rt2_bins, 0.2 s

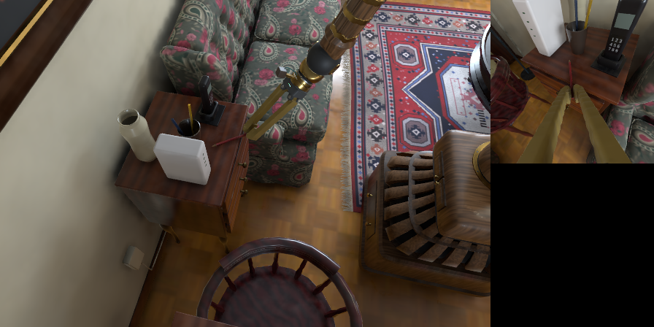R 840 54 753, 57 42 -71, 59 -81 0, 6. Camera 707 655 1647, 12 -47 -88, -98 -22 -2

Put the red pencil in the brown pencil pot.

0 128 128 135 127 129 129 255
